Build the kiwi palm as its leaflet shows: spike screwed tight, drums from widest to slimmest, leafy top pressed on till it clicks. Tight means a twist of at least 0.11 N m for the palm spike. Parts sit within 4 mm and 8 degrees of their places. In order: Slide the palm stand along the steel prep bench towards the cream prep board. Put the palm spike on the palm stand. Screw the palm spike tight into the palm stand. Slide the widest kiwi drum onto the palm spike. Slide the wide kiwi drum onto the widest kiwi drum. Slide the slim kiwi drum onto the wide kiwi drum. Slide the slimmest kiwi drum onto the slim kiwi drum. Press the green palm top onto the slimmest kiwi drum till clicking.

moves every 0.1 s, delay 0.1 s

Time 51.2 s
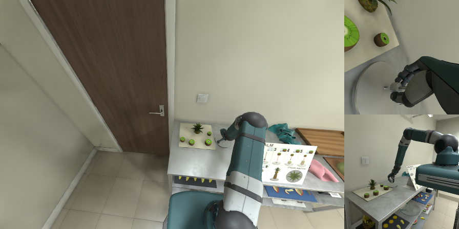C544 R616715401540591502495500600021t516526624i524562625m507563625e581589332

hold
R500502500500502502500
R499504500501504503500
R499506501501504503500
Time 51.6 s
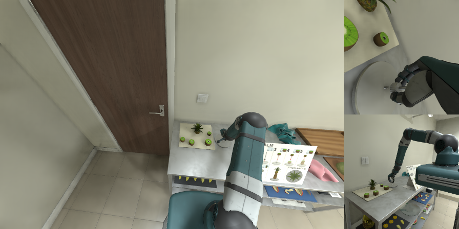C544 R616716401539592501497500600021t516526624i524562625m507563625e581589332

R499507500500503503500
R499507500
R500507500
R500507500
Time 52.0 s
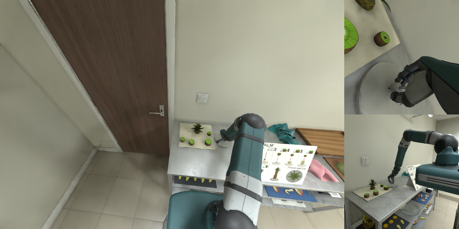C544 R616719401536593500500499600021t516526624i524562625m507562625e581592333

R499507500
R499507500
hold
Rt504511498i499498500m499492497
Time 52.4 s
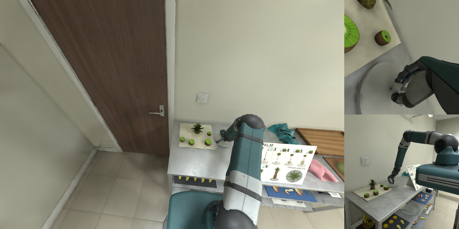C544 R616720402536593501500499600021t513526624i524561625m507563625e582593333

hold
R500500499
R500500499501498498500i499496498m500494497
R499500499501497496500
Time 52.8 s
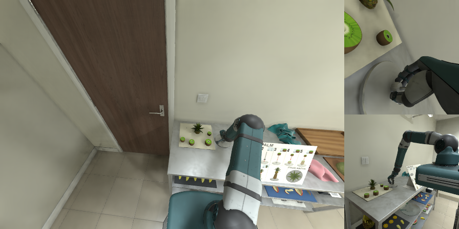C544 R615721401536593501500499600021t517526624i524562626m506562625e582594333

R499501499502495494500
R498501499502493493500t499511497
R498500499502493492500
R498500499502493492500
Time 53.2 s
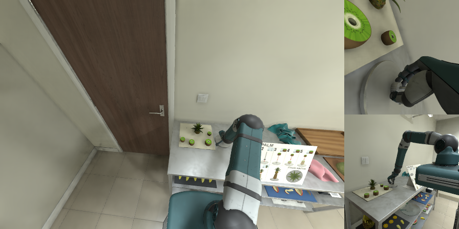C544 R615721401543590505493497600021t517526624i523562625m506562625e581594334

R498500499502493492500
R498500499502494492500
R498500499501495494500t497510498m500493497
R499500500501497496500
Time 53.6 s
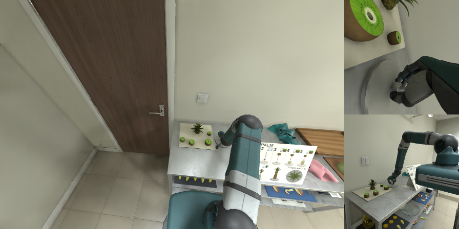C544 R615721401553584513483496598021t518527624i523563625m506563625e581595334

R499500500501498498500
R499500500501498498500
hold
R498500500500499499500
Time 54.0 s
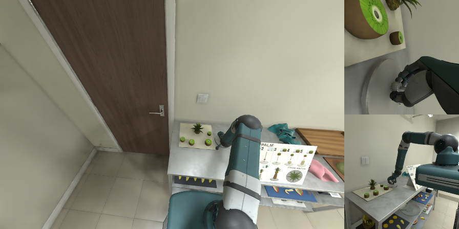C544 R615721401556582515480496598021t517527624i523563625m507563625e581596334

R498500500500499499500
hold
R499500500500499499500t496510497i500495499
R499501500500499498500
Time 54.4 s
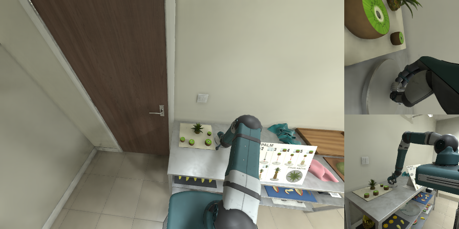C544 R615721401556581515479496598021t517527624i523563625m507563625e581596334

R499501500501498498500
hold
hold
Rt497508498i499497499m500494497
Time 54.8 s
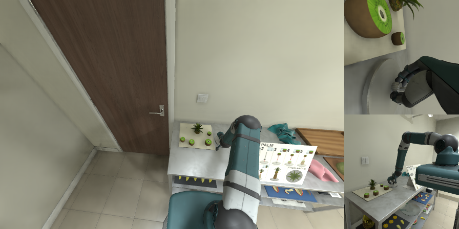C544 R615721401558580517478496597022t517526624i524563625m507563625e581596335

Rt499503500i500499500m500498499
Rt500499500i500501500m500501500
Rt500497500i500503500m500503500
Rt500495500i500505500m500505500
R499500500500500500500t499488500i500514500m500514500
Rt499492500i500511500m500511500
Rt499497500
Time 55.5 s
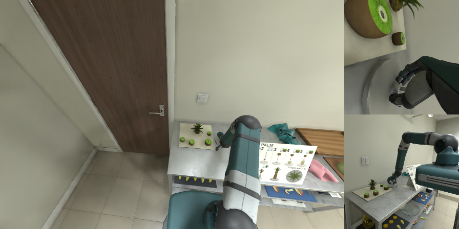C544 R615721401558580517477496597035t516520624i524570625m507571626e580596335

Ri500502500
hold
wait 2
R493493498500499500500m499500500
R484484495499497500500
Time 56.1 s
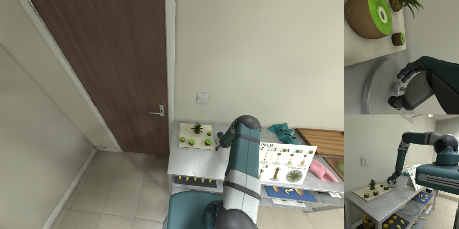C544 R614721401558580517477496597045t515517624i524577625m507577625e580596335

R476472493498494497500
R474465492495490494500
R481460494489482487500
R490458496483475480500t500506500i500494500m500494500
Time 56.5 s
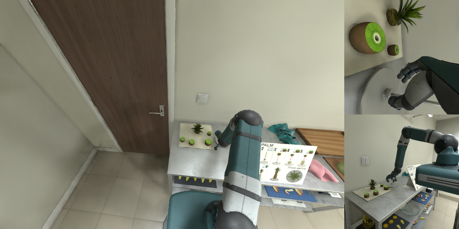C544 R608713399559579519471498596045t515517624i524577625m506577625e576585333

R496458497480471476500t500502500i500499500m500499500
R499459498480470476500t500506499i500497499m500497499
R501459498479469477500t500504500i500495500m500495500
R503461498478469479500i500496500m500495500
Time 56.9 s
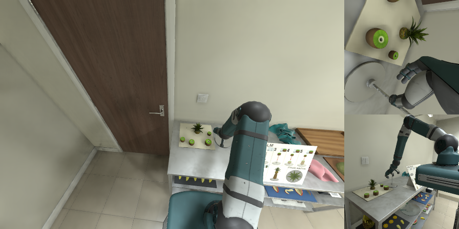C544 R603694397573563527442536573039t516520624i524574625m506575625e570570325

R509468500474470484500i500496500m500496500
R515476502470471489500t500503500i500496500m500496500
R519483504467472495500
R521486505467472499500t500501500i500501500m500499500
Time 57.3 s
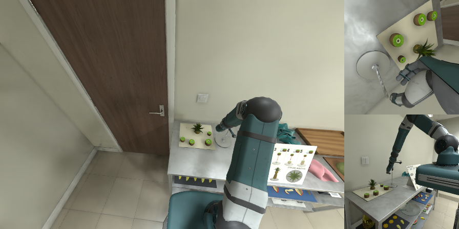C544 R605681398573556539432566533030t516524624i524569625m506569625e568562320

R521490505470473503500t500505499i499498499m500497499
R520493504474474505500t500501500i500499500m500499500
R516501502481476504500t500504499i500497500m500497499
R510508501489479503500t500508499i500495500m500496499
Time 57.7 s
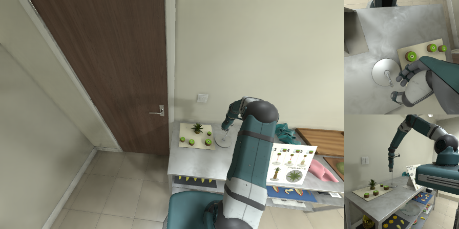C544 R612676399559572537432568474024t516527624i523567625m506566625e573569324

R505515500495480502500t499500500i500501500m501500500
R503519499498481501500t499497501m500503501
R502520499500482500500
R502518499500484500500
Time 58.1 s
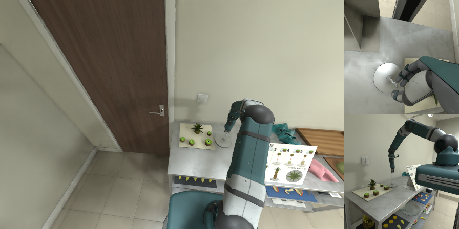C544 R615682400542580543444560443021t515530624i524566625m507565625e576576327

R501511499500489500500
hold
hold
hold
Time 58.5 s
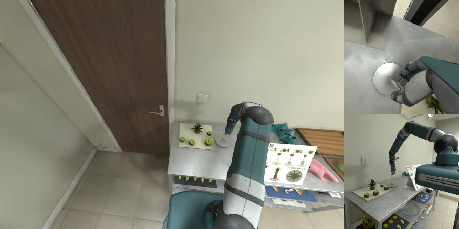C544 R615687400535580549454560435024t515528624i524567625m506566625e577578328

R500500500t500505500i500496500m500495500
hold
Rt500505500i500496500m500495500
Rt500504500i500496500m500495500
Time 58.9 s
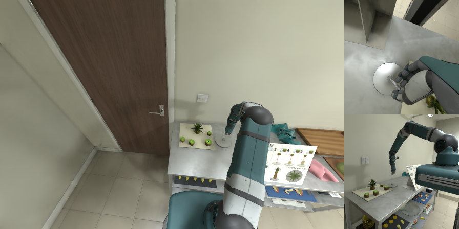C544 R615687400535580549454560435016t515532624i524563625m506562625e577578328

Rt500501500i500496500m500495500
Rt500498500i500496500m500495500
Rt500498500i500496500m500495500
Ri500496500m500494500
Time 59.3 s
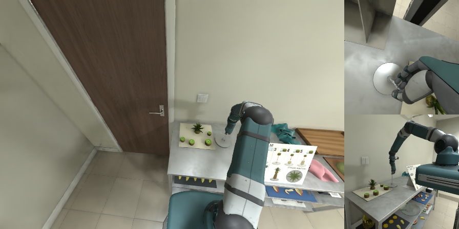C544 R615687400535580549454560435011t515532624i524559625m506558626e577578328

Ri500496500m500494499
Ri500496500
Ri500495500
Rt500504499i500499500
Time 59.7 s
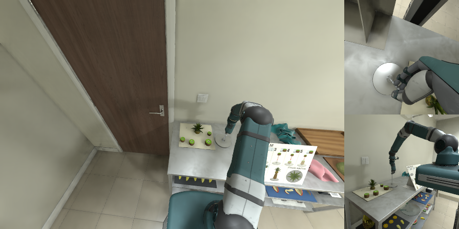C544 R615687400535580549454560435007t515531625i524554625m506553626e577578328

Rt501512497i499497498m500494497
Rt502519494i498494497m499490495
R500500500500502500500t502518494
R499500499500514500500t502518493i498493497m499493496
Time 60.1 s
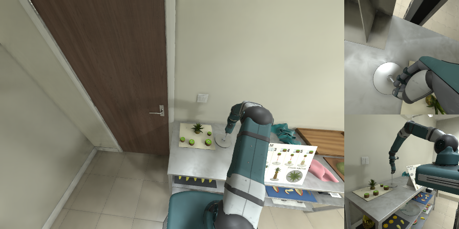C544 R616686400535580549454560435000t515535624i524552624m506549624e577578328

R496501500500528500500t502516494
R495501501500541500500
R494501502500549500500
R494501503500553500500
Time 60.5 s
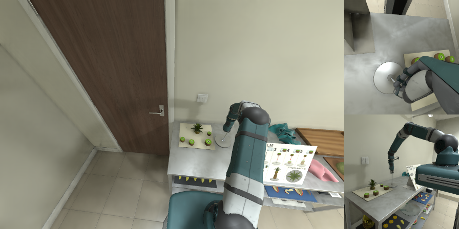C544 R615686400552580530431560461000t514539623i523549623m505545622e576580329

R495501504500554500500
R497501505500554500500
R498501506500554500500t502515495
R499501506500554500500
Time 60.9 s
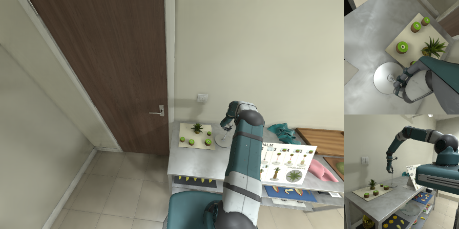C544 R615686401558580486423560519000t515539623i523549623m505544622e577587333

R500501506500554500500
R501501505500554500500i499495498m500497499
R502502505500554500500
R503501505500554500500
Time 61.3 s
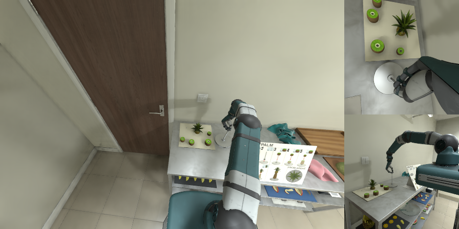C544 R615686401537580452451560563000t515539623i523549623m505544621e580595335

R504501504500553500500t503515494m501497499
R505501503500554500500
R505501502501554500500
R505501501501554500500t501516494i498495498
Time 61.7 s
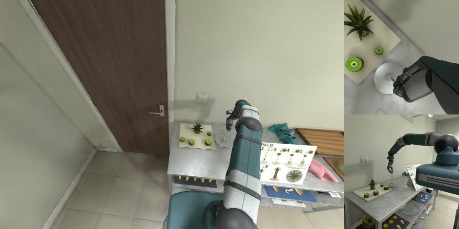C544 R616687401488580441516561578000t516539623i523548623m506543622e583599334

R505500500500554500500
R505501499500554500500
R505500498500554500500
R504500497500554500500
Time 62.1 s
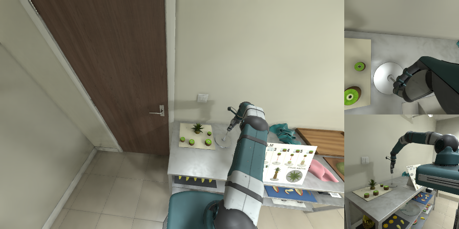C544 R616687401451580466566560546000t516539623i523548623m506543622e586594332

R503500496500554500500
R503500495500554500500
R502500495500554500500
R501500495500554500500
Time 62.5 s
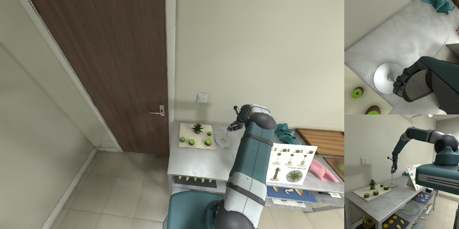C544 R616687401440580503580560495000t516539623i523548624m506543622e586586328

R500500494500554500500
R500500494500554500500
R498500495500554501500
R496501495499554501500
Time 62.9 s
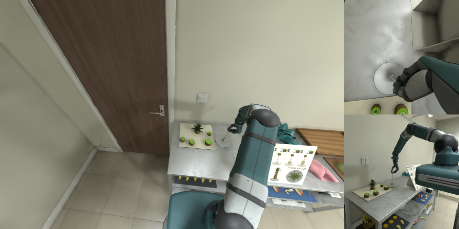C544 R616687401459580544555560442000t516539623i523548624m506543622e583579326

R496501496499554501500
R496500496500551501500
R496500496500545500500
R497500497499528501500
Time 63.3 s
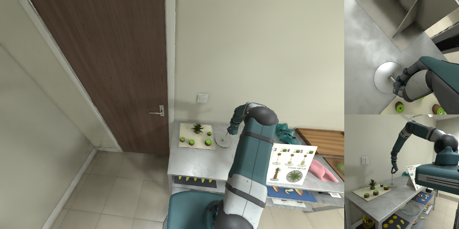C544 R616687400505579561494561421000t516539623i523548624m506543622e580577326

R499501497499511501500
R500501497
hold
Ri498494498m499497499
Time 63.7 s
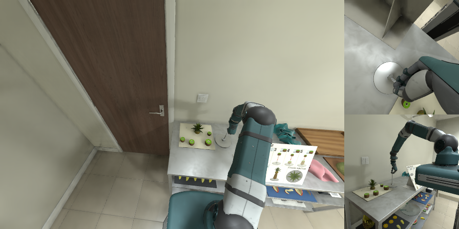C544 R616687400515580559481560423000t516539623i523548624m506543622e579577327

Rt500510496i499499499m500501500
Rt499499499i501509501m500512502
Rt499491501i503516502m501518503
Rt499490502i502516502m501520504
Rt499491501i501512501m500519503
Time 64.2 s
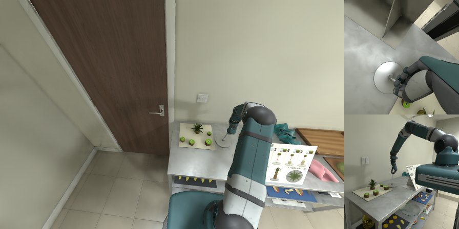C544 R616687400515580559481561423000t516538623i523551624m506547621e579577327

Rt500496500i499503500m499509501
Rt500499500m500501500
R500500500500498500500t500501500i499498500
R501500500500486500500m500497500
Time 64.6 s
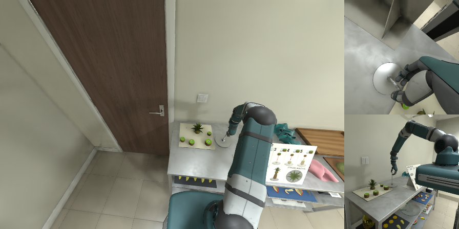C544 R616687400514580558481560422023t515528624i524565625m506567625e579577327

R503500500500472500500
R505500500500459500500
R506500501500452500500
R506500502500448500500
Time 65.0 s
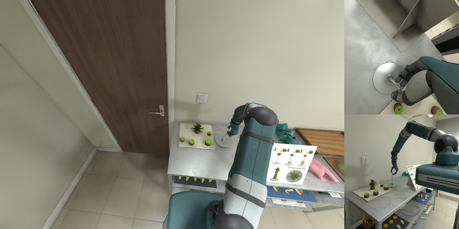C544 R616687400493580560509560421020t515529624i524564625m506564625e580577326

R505500504500447500500
R504499505500446500500
R503500505501447500500
R502500505501447500500
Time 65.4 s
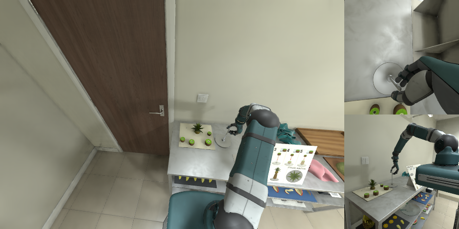C544 R616687401454580539561560448020t515529624i524564625m506564625e584581327

R501500506500447500500
R500500506500446500500
R498500506500446500500
R497500505501447500500
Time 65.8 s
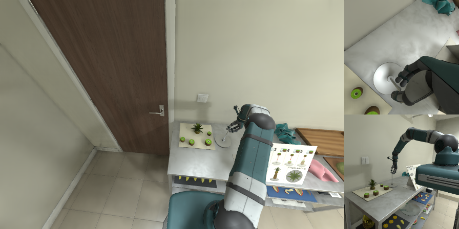C544 R616687401440580496580560504020t515529624i524564625m506564625e586588329

R496500505501447500500
R496500504500447500500
R495500503500447500500
R495500502500447500500
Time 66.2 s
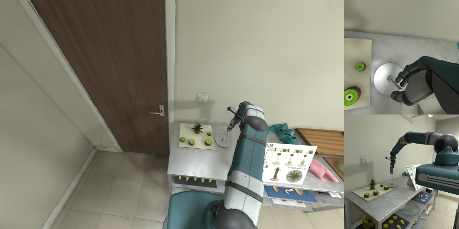C544 R616687402459580456555560558020t515529624i524564625m506564625e585596332

R494500501500447500500
R494500500500447500500
R494500499500447500500
R494500498500447500500
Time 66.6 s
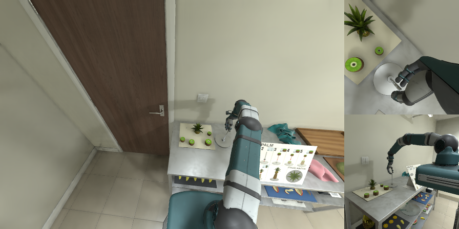C544 R615687402501580440499560580020t515529624i524564625m506564625e583599334

R495499497500447500500
R496500496500446500500
R497499496500447500500
R497500495499447500500
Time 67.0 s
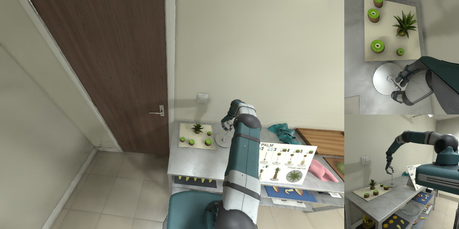C544 R615687401542580457444560557020t515529624i524564625m506564625e579594334

R498500494499447500500
R500500494500447500500
R501499494500447500500
R502500494500447500500
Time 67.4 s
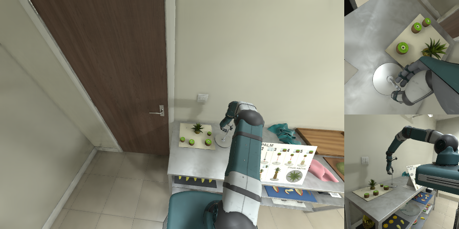C544 R615687401560580498420560503020t515529624i524564625m506564625e577586332

R503500494500447500500
R503500495500450500500
R503499497499457500500
R502500499499473500500
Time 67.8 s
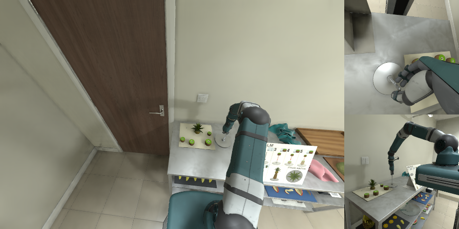C544 R615687400546580540440561448020t515529624i524564625m506564625e577579329

R501500500500489500500
hold
hold
Rt500505500i500495500m500495500
